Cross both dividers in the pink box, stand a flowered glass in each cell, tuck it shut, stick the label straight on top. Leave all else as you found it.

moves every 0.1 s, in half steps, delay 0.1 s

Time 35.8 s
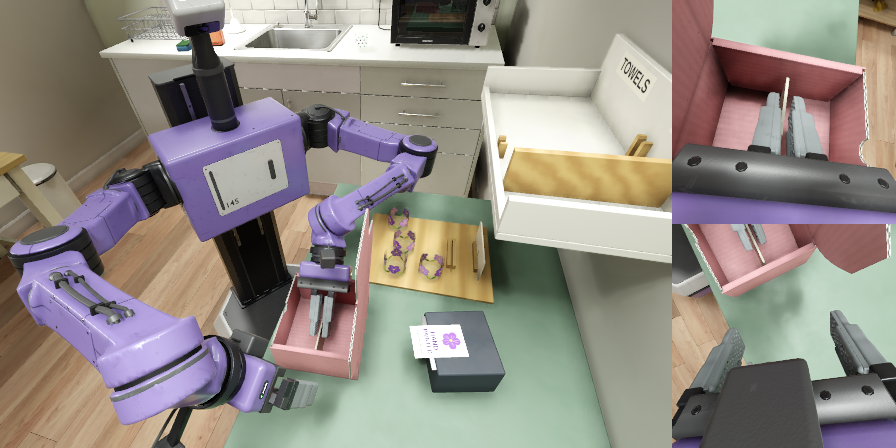C543 R474619300529590532589486457094e392589331 L484644330487564425401500517015e543617437

L497432530504502502500
L491438564506506504500
L494454604510508506500
L499470630512510506500
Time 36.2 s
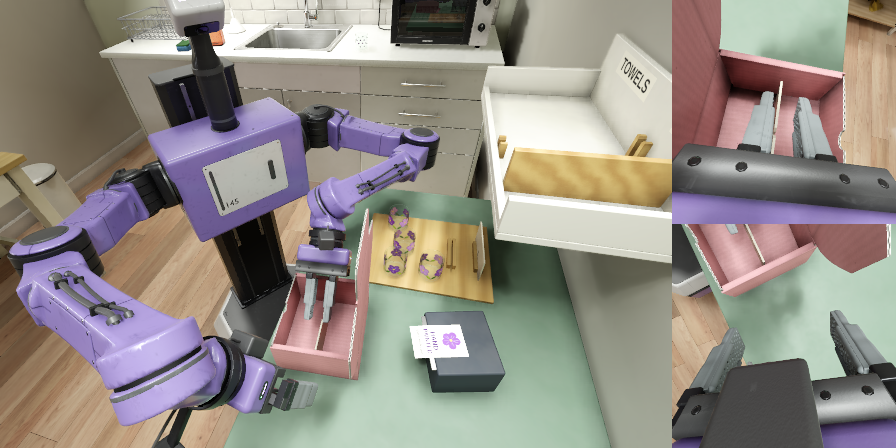C543 R474619300529590532589486457094e392589331 L483635335485566426402498518024e544612439

L511484646514510506500e538498609
L523496650514510506500e535504625
L543508641514510508500
L563516629512508508500
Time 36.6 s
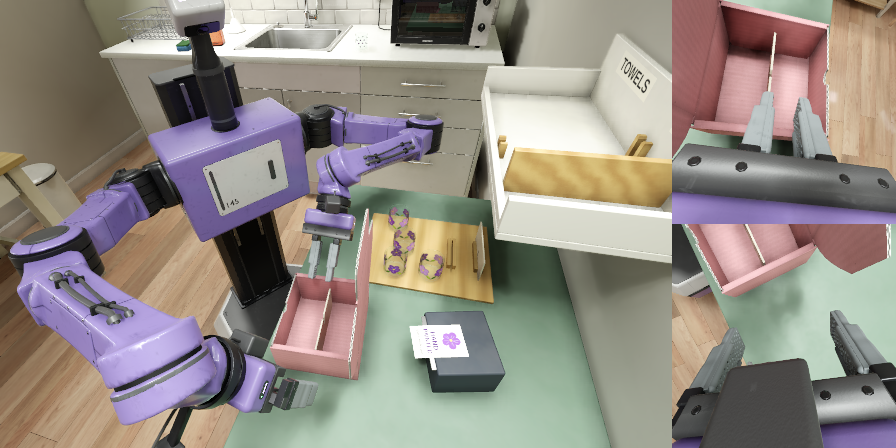C543 R474619300529590532589486457094e392589331 L485633356480569431403494523024e550611454

L586524610510508508500
L608524592
L625520569500504504500
L639514547494500502500
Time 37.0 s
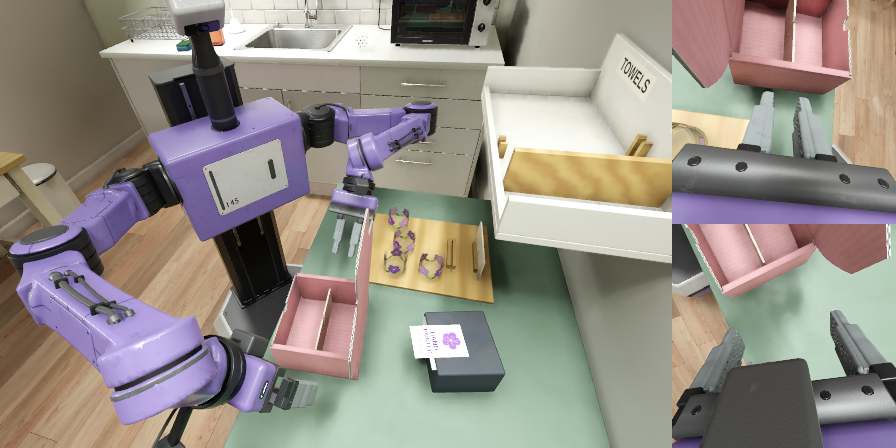C543 R474619300529590532589486457094e392589331 L498636373474572435404489526024e552612478

L647508527488498502500
L652502511484496500500
L654500499482496498500
L654498491480496496500
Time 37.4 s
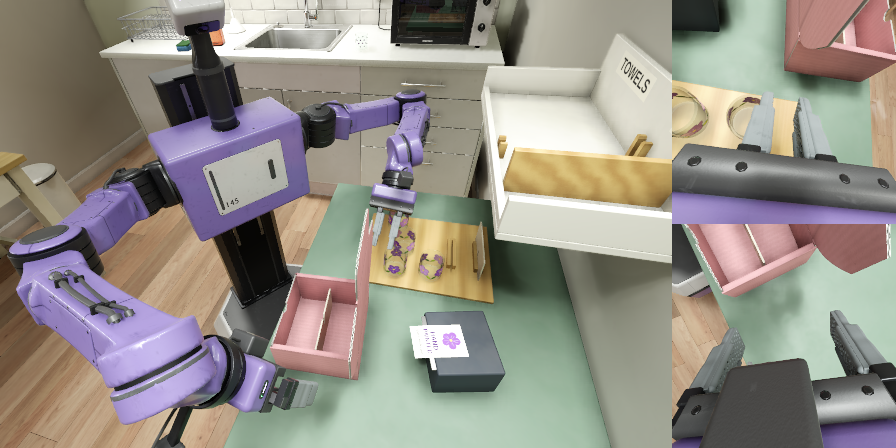C543 R474619300529590532589486457094e392589331 L520637378474567431404490526024e548611497

L654498485482496496500
L656498481482496494500
L656498479482496494500
L654498477482496494500
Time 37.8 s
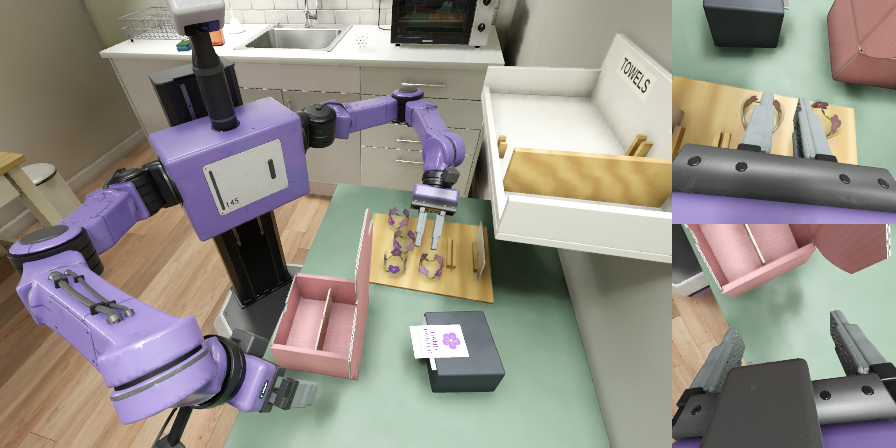C543 R474619300529590531589486457094e392589331 L543636376476561424403494525024e546611501

L652498477484496494500e511518464
L646498477484496494500
L608498484
hold
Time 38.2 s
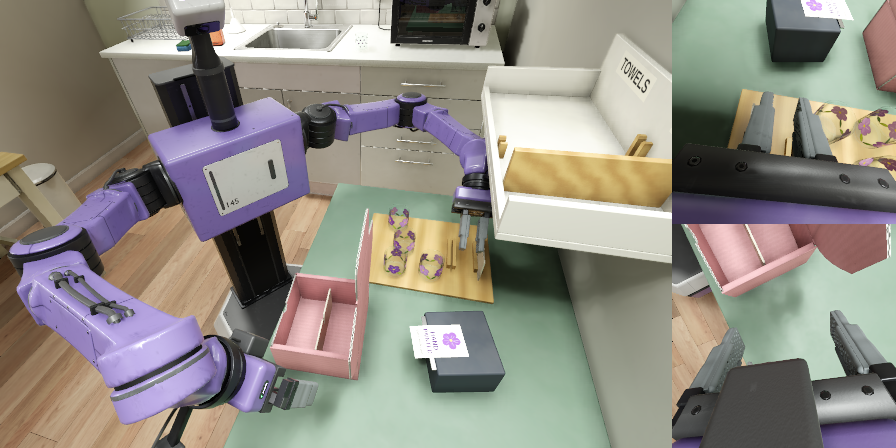C543 R474619300529590531589486457094e392589331 L566636372479555419403499524024e548613496

hold
hold
hold
hold
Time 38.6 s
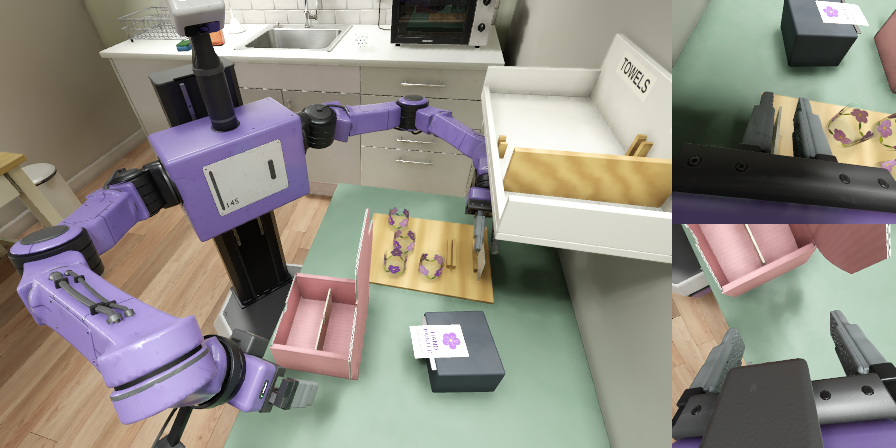C543 R474619300529590531589486457094e392589331 L571636372480553418403500524024e549614494

L502512508508500498500
L504524516514500496500
L506534522522500494500
L506538524524500494500
L504532520
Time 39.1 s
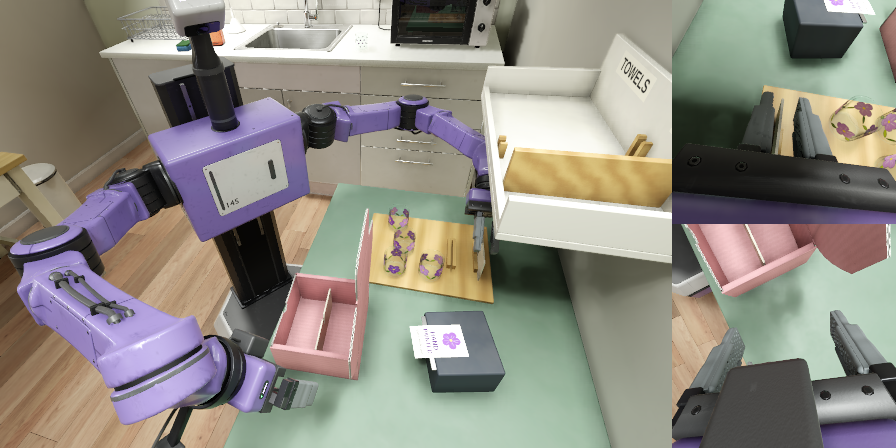C543 R474619300529590531589486457094e392589331 L572639374481558421403500524024e549614494

L502522514
hold
L500504504502500500500
hold
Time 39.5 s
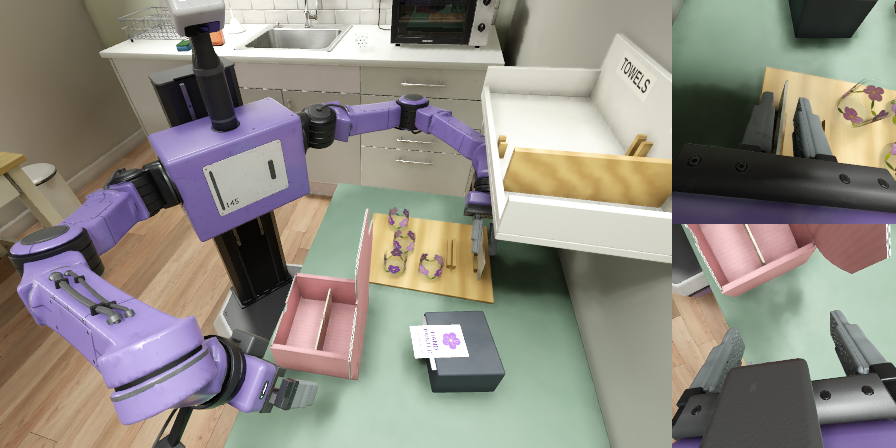C543 R474619300529590532589486457094e392589331 L573643376482564425403500524024e549614494

L500500500502500500476
hold
hold
hold
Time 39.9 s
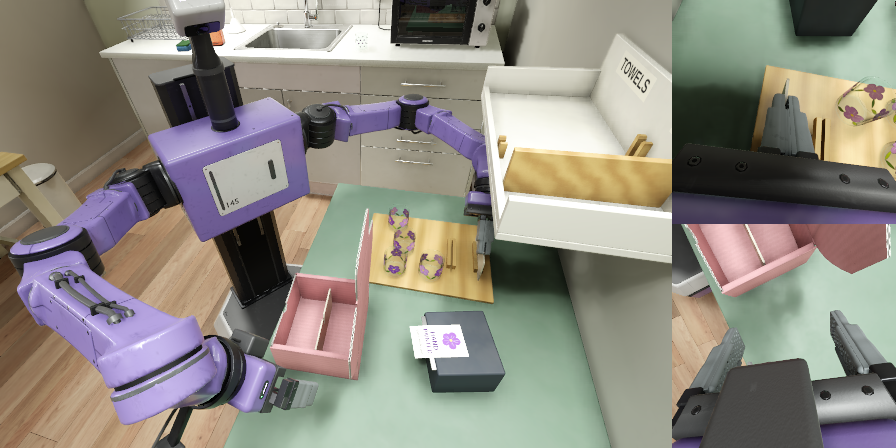C543 R474619300529590531589486457094e392589331 L573643376482564426403500524002e549614494

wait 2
L496484502498498500500
L490468504498494500500
L466462517496484500500
L439462531496474502500
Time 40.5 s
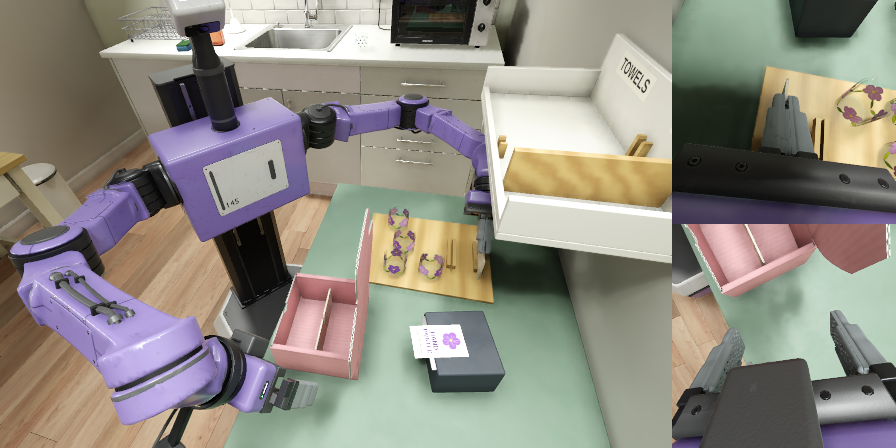C543 R474619300529590532589486457094e392589331 L572642376483564425403501523002e548613494

L413452544498468504500
L401436550502466506500
L395420544508466506500
L393410536514464508500
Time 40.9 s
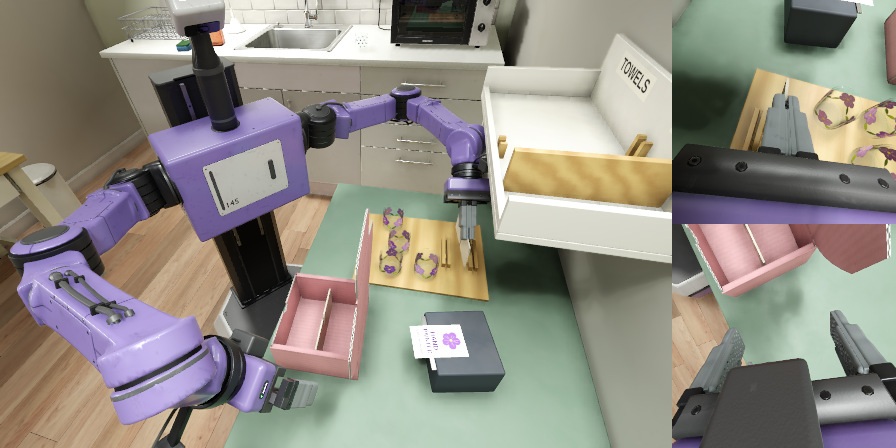C543 R474619300529590532589486457094e392589331 L562634382493563423400500508002e544610505

L385412526518462508500
L378418517520460510500
L370432509520458510500
L366442503518456510500e542484393
